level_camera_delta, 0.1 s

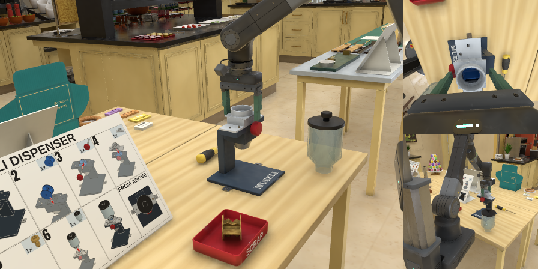R 93 364 1087, 0 100 0, -81 0 59, 88. Base. Camera 1325, -2 36 93, 100 6 0

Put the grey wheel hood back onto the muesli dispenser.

R500500500500500500502 B500500500
